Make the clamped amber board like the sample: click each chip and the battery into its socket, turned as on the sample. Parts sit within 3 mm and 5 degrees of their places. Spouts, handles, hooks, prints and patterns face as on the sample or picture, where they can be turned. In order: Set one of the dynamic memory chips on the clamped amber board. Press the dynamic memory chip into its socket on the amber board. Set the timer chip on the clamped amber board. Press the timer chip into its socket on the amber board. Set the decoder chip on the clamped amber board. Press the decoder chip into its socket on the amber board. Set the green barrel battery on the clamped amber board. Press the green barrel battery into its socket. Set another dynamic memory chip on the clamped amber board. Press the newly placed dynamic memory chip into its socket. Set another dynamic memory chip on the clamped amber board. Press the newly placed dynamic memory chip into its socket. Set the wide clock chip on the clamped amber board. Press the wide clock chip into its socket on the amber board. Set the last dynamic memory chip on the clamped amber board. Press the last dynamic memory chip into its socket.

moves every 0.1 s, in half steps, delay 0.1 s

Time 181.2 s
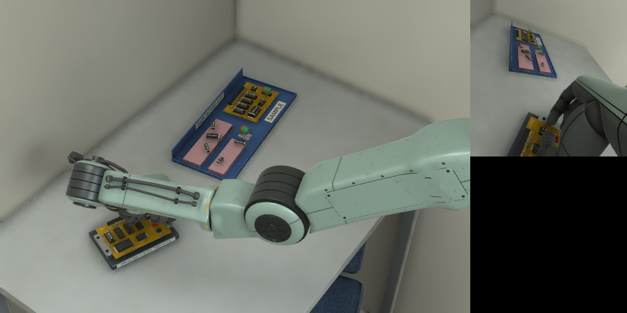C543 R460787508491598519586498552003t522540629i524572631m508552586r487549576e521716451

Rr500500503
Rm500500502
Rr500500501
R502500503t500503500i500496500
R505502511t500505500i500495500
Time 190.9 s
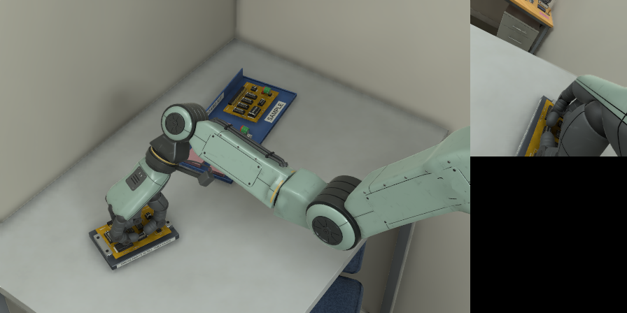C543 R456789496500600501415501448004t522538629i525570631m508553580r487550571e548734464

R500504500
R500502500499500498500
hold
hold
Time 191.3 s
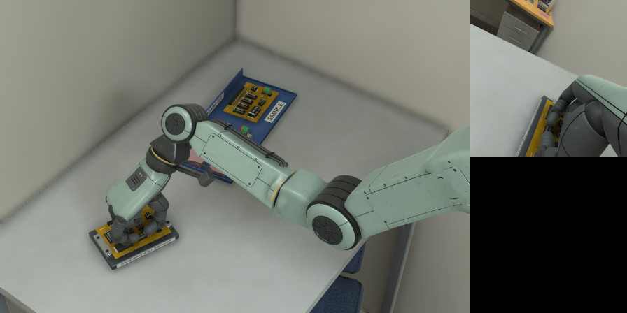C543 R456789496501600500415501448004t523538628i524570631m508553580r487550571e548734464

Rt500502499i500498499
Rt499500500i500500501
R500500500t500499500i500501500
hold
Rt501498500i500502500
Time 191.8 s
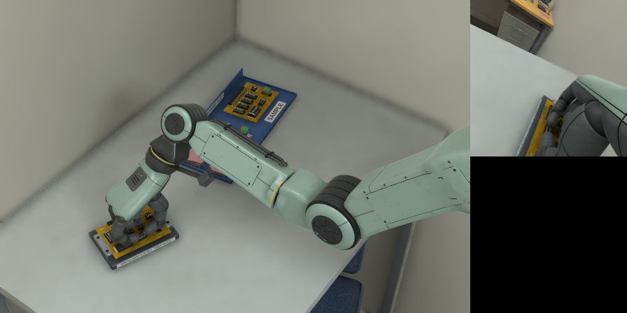C543 R456789496501600500415501448004t522538628i524570631m508553580r487550571e547734464

R500496500t500497500i499505500m500500503r500499502
R500490500i499506499m500499506r500499505
R500488500t499499500i499504499m500500507r500499506
R500492500t500501500m500500506r500499506
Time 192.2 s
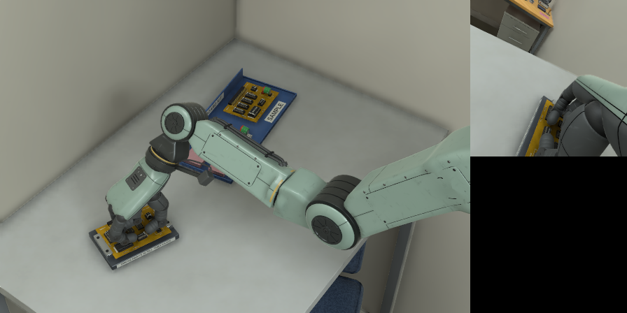C543 R456788496501600500415501448009t523535628i524574631m508552583r487549573e547734464

hold
Rm500500502
Rr500500501
Rt500501500i500498500m500500501
R501500502499500503500t500504500i501495500
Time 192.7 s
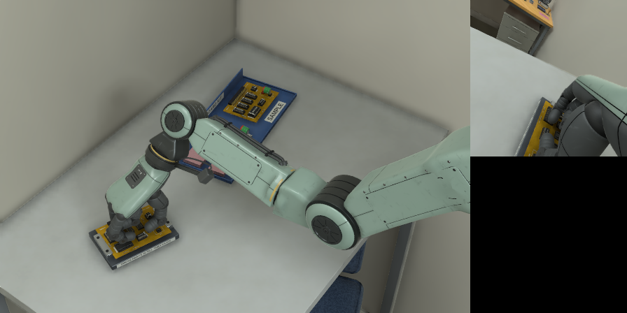C543 R456787496501600500415501448009t522536628i523576630m508552589r487548579e547734464

R499500503
R499502503498500504500i501495500
R499502503i500495500
R500502504497500502500t500501500i500495500
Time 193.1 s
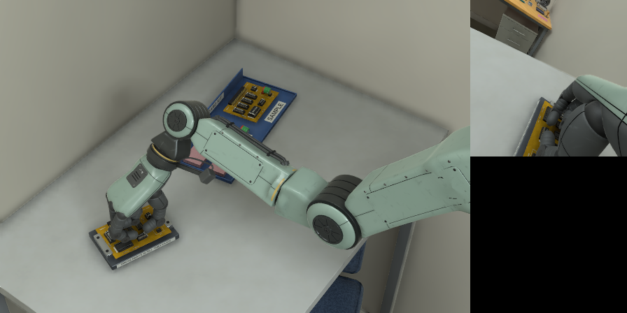C543 R456787496499600499415498448002t523540628i525571631m508552589r487548579e548734464

Rt499503500i500495500
R501500502499500503500t500504500i501495500
R500502500t500504500i501496500
R500504500t500504500
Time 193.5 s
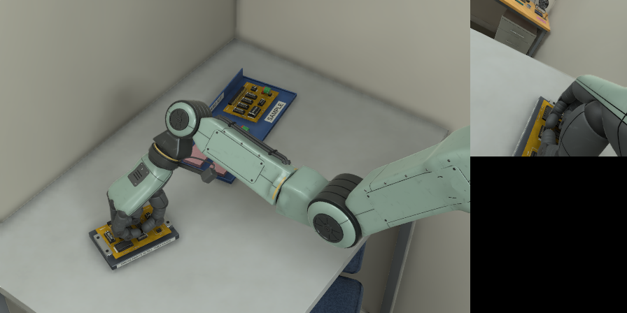C543 R456788497497600498415497448000t522543629i525564631m508552589r487548579e548734465

R500504500t500504500
R500508500t500504500
R500514500t500504500
R500520500t500500499i500499500
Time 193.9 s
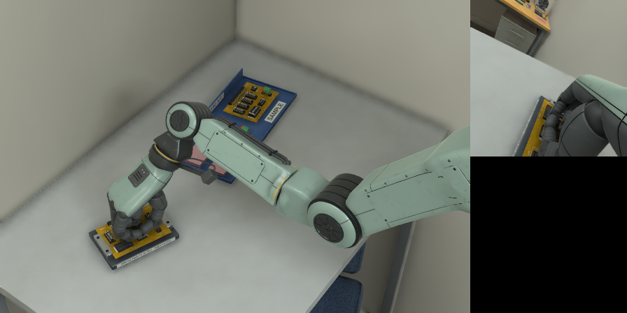C543 R456788497497600498415496448000t522547629i526563630m508552589r487548579e548734465

R500524500t500502499i500497499m500500497r500500497
R500526500m500500496r500500496
R502524499499500498500
Rm500500496r500500497
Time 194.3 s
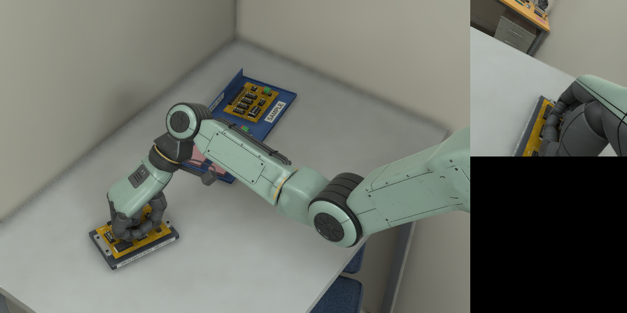C543 R455789497496600498415496448000t522547627i526562628m508552586r487549576e548734465

Rm500500496r500500497
hold
R502528499m500500497r500501497
R502534499
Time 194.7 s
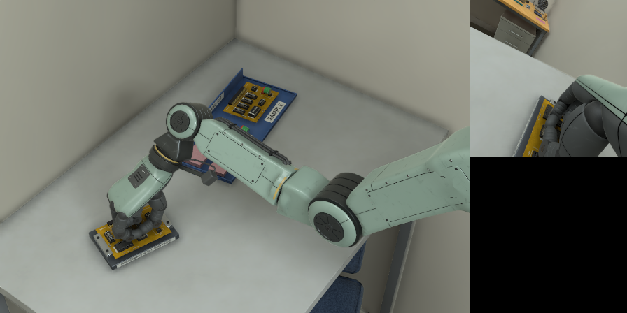C543 R455789497496600498415496448000t522547627i526562628m508552582r487549573e548734465

hold
R503532501
hold
hold
R503510501t501500501i500501501
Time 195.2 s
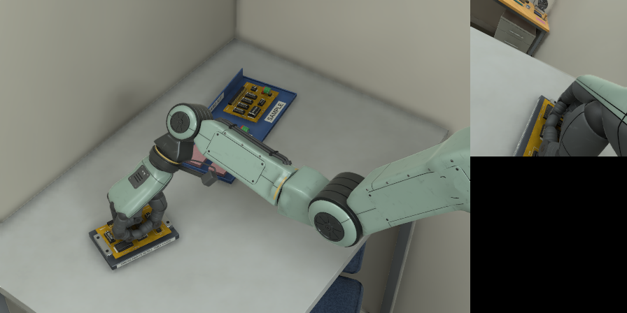C543 R455789496496600498415495448000t522547626i526562628m508553580r487550571e548734465

R503488501t501494502i499508502m500500503r500500503
R506472506501502502500t501488502i498515502r500499507
R510458513503506505500t500486503i498516501m499500508
R524454528505512511500m499500507r500499506
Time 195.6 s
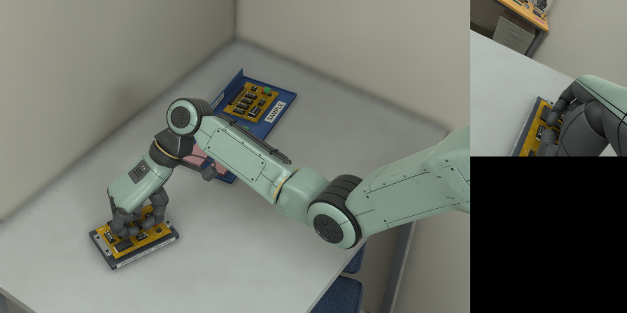C543 R456785498496600498414496449004t523540629i524572630m508552583r487549576e549735465

R533456546508518516500t500496500
R541468564510526520500m500500502
R547474577511530522500
R553478582511532522500
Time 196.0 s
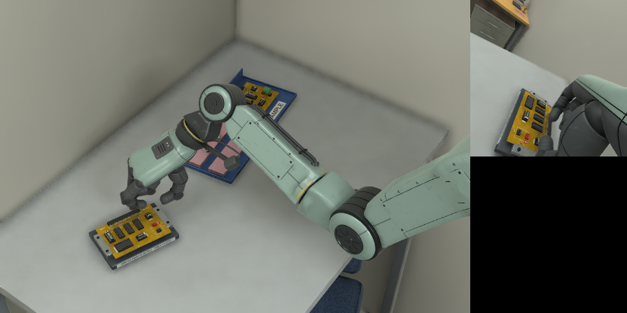C543 R463777509483598506408487463014t523533629i523580630m508552589r487548580e558740463

R557480585510536520500
R558486587508536516500
R557490589506536513500
R555494590501536506500
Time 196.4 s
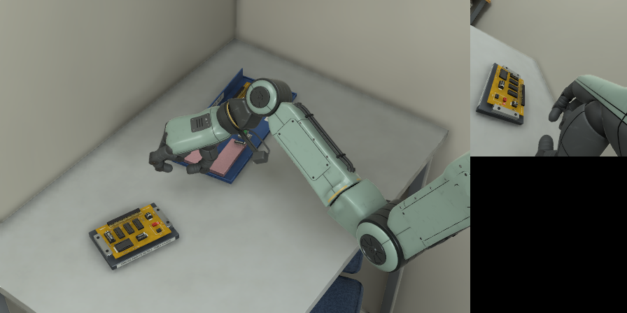C543 R475772528473595518404475486014t523533629i523580630m508552590r487548580e569745461

R555496590497536502500
R555498590493536500500
R557498589490536495500
R556498588485536491500
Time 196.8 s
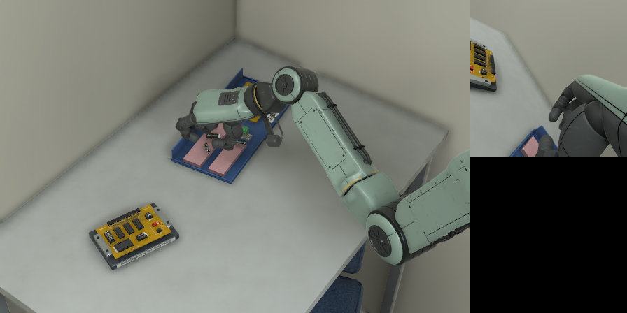C543 R488772548477595521405474514014t523533629i523580630m508552590r487548580e574745465

R552500585484534489500
R547500577483530487500
R541500566484526489500
R533500555487522489500
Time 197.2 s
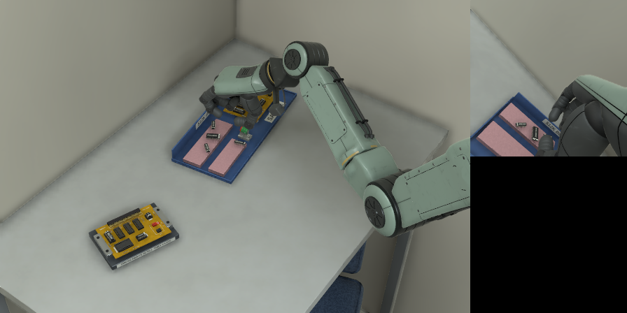C543 R500772566489599512409485539014t523533629i523580630m508552590r487548580e573740475

R526502543489518490500
R520500532491514494500
R515500521492510495500
R507500512
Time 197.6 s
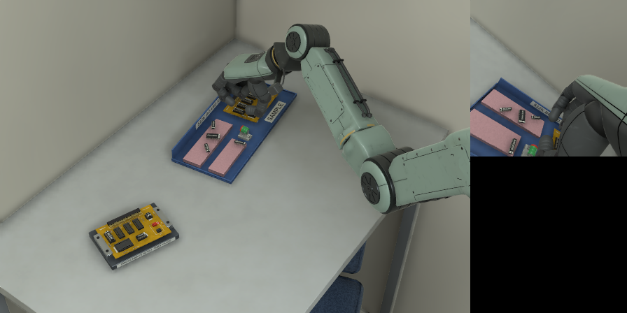C543 R505772574495600504415494552014t523533629i523580630m508552590r487548580e572734483

R502500503
R500500500502500499500
hold
hold
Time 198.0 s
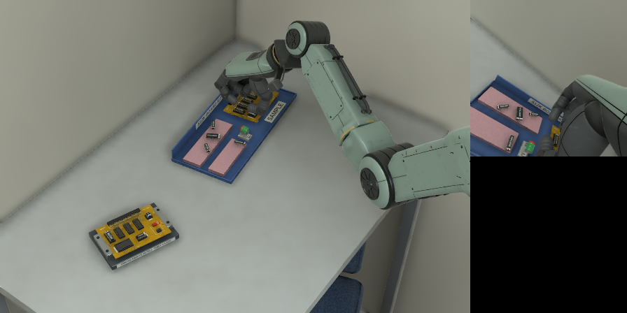C543 R506772575496600504415495553014t523533629i523580630m508552590r487548580e571733485

R500510500e500510500
R500526500e500526500
R499540498e500540500
R499548498e501544497
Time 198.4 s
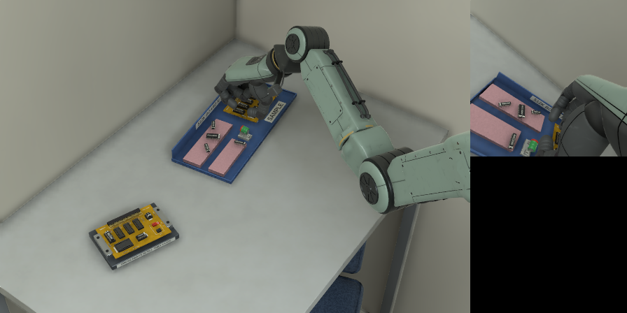C543 R506776575496600504415495553014t523533629i523580630m508552590r487548580e571736485

R500550500e501542497
R500544500e500540500
R500532500e498540501
R500516500e499530503
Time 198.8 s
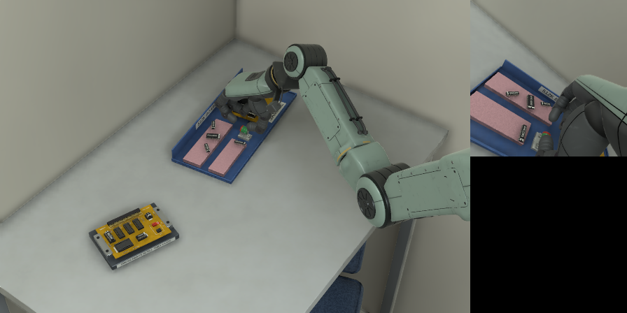C543 R506786575496600504415495553014t523533629i523580630m508552590r487548580e571745484

hold
hold
hold
hold
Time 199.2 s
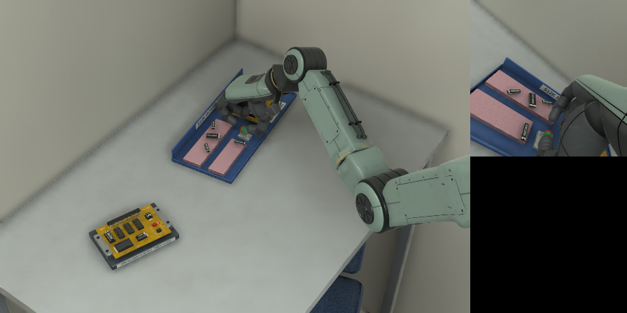C543 R506787575496600504415495553014t523533629i523580630m508552590r487548580e571749485

R503494505499502498500
R506488510497506499500
R507498512497506499500
R505514509496504498500
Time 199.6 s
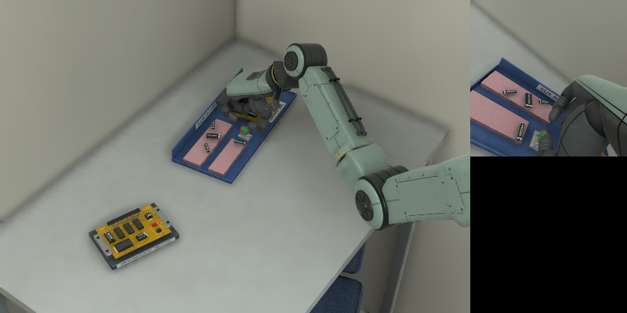C543 R507786577497600503417496555014t523533629i523580630m508552590r487548580e571748486

R503512505
R501504502
hold
hold
R500512500500502500500
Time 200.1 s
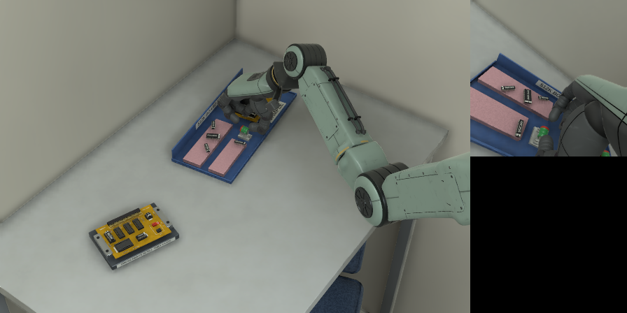C543 R507788577498600501417498556014t523533629i523580630m508552590r487548580e571747487

R500522500
R499522498499502498500
R499512498
R500504500
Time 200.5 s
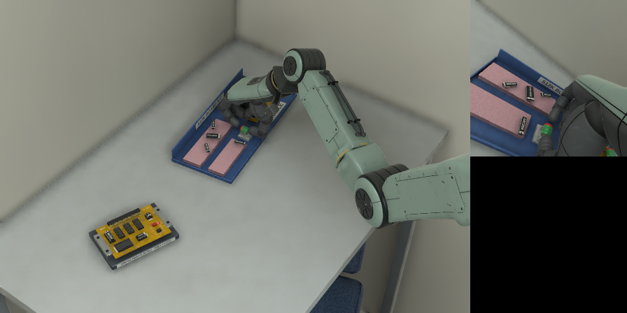C543 R508791577498600501418498557014t523533629i523580630m508552590r487548580e571747486

hold
R500500500
hold
Rt500502500i500498500
R500502500t500505500i500495500
hold
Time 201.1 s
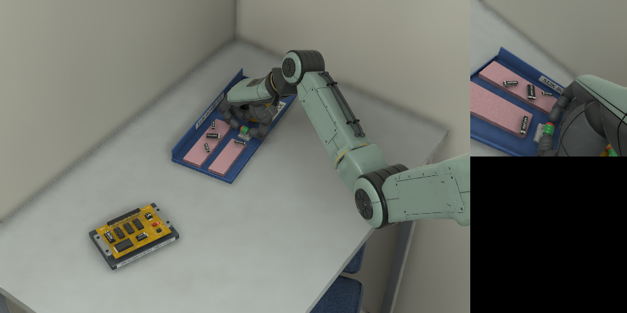C543 R507792577499600501418498557013t523533629i523580630m508552590r487548580e571747486

Ri501495500
Ri501495500
Ri501495500
Rt500498499i500499499r500500499
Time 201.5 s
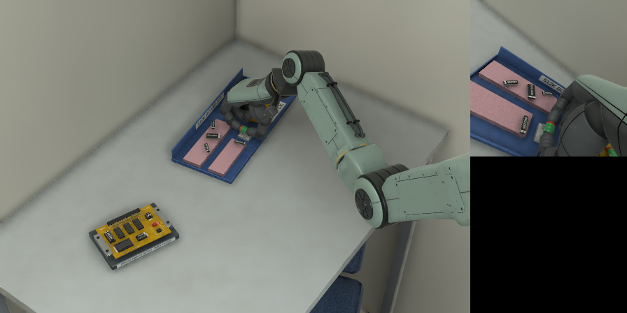C543 R507792577499600501418498557006t523538629i524574631m508552590r487548580e571747486

Rt500500498i500499498m500500497r500500497
Rm500500496r500500496
Rt500503499i500498500
Rm500500496r500500496
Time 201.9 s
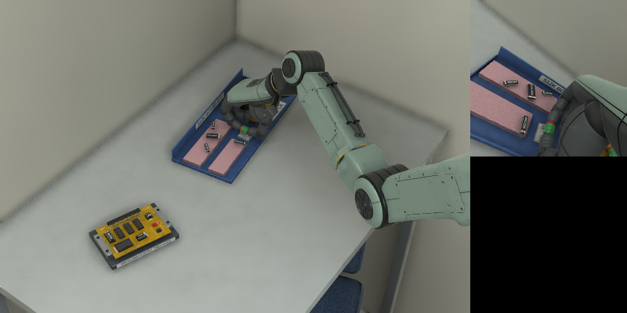C543 R507792577499600501418498557007t522537628i524573630m508552587r487548578e571747486

Rm500500496
Ri500497499r500500497
Rt500503500m500500497r500501498
Rm500501498
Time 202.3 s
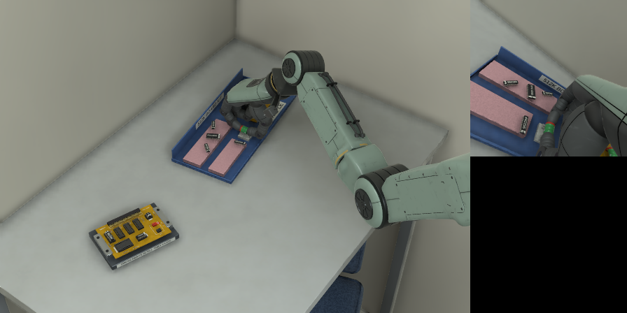C543 R507792577499600501418498557006t522538628i524572631m508552582r487548574e571747486

Rr500501498
Ri501497499r499501499
Rt501503499
hold
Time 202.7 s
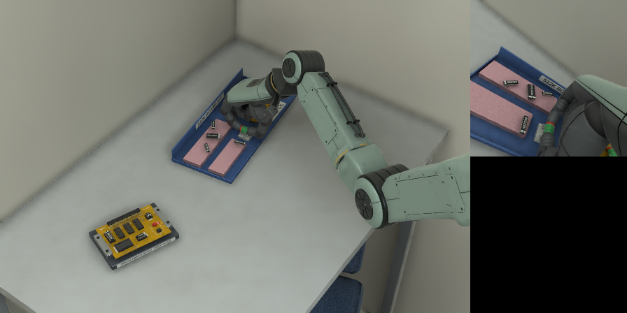C543 R507792577499600501418498557006t522538629i524572631m508553580r487550571e571747486

hold
R500496500
R500490500
R500484500
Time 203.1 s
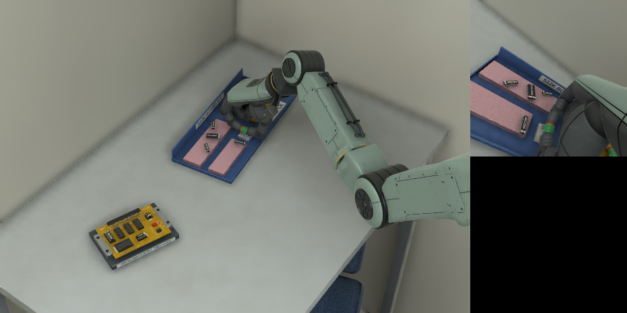C543 R508792577499600501418498557005t523538629i525572631m508553580r486550571e571747486

R499478498501500502500
R494472490504502502500
R489468478505504504500
R478470460512506509500
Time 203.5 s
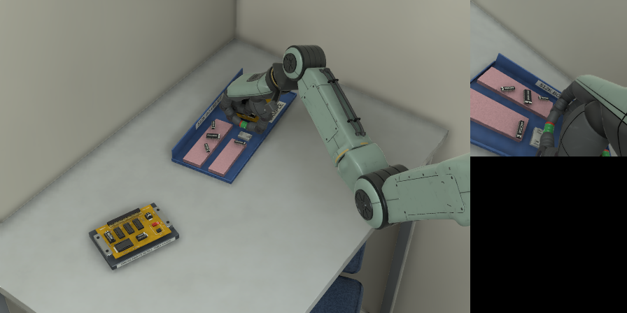C543 R507787577497600502418497558005t523538629i525572631m508553580r486550571e571748485

R466472441518508515500
R456478421520512518500
R450480411519514519500
R448486408514512519500
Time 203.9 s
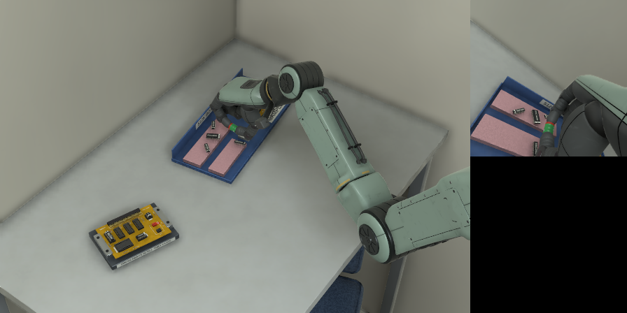C543 R500781565488598515423482562005t523538629i525572631m508553580r486550571e573757471

R447492410509512518500
R447498410502512515500
R447500410497512511500
R446502409493512507500
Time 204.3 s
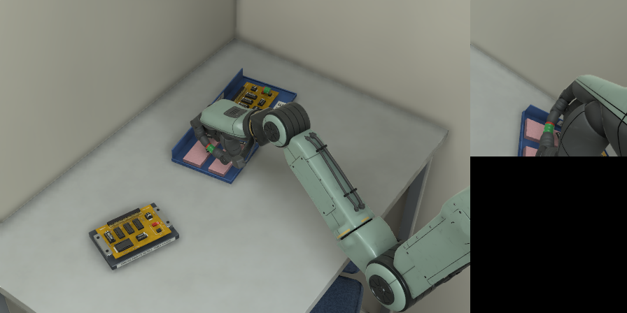C543 R488778546478595523433468567005t523538629i525572631m508553580r486550571e575765453

R447504410487512501500
R448506412482512494500
R448508415481514488500
R450510418481512484500
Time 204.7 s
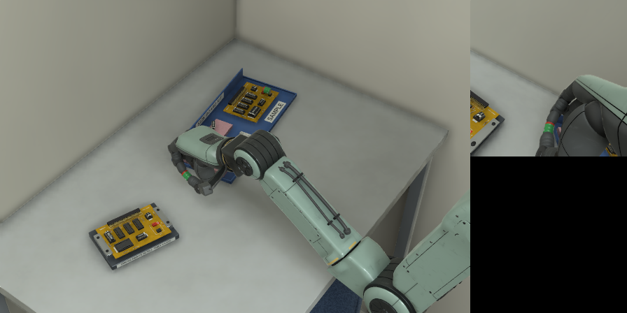C543 R476779526479596518441473576005t523538629i525572631m508553580r486550571e572766446

R454512425481510481500
R461516437484510482500
R469518449486508485500
R478522464490504487500
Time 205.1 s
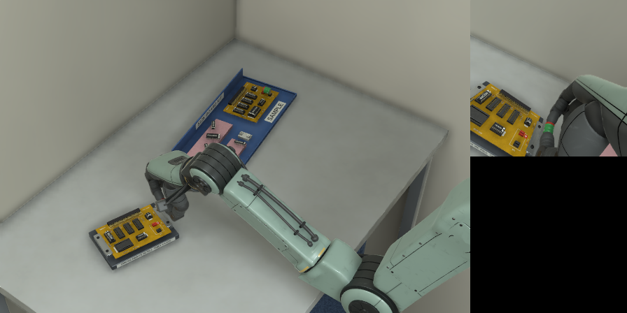C543 R467782509492600506446491583005t523538629i525572631m508553580r486550571e562763445

R486520478495502491500
R494512490
R499504498
hold
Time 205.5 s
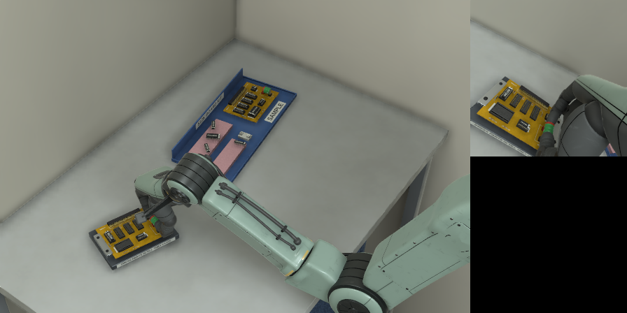C543 R464787503499600502448498585005t523538629i525572631m508553580r486550571e557761445

R500500500
R500500500
R503504501500502500500
R503508501499504498500
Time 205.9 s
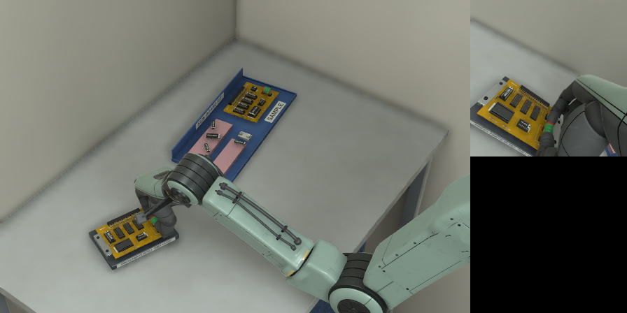C543 R464787503499600502448498585005t523538629i525572631m508553580r486550571e557761445

R503508501
R500506500
R500508500
R500508500
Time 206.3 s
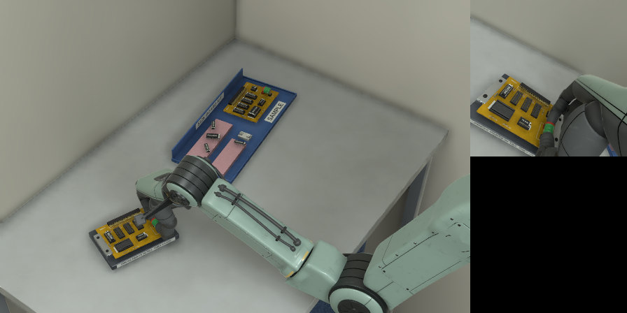C543 R464788503500600501449499586005t523538629i525572631m508553580r486550571e557761445

hold
hold
Rt501501500
R500500500t500501500i500499500
Rt500499500i500501500
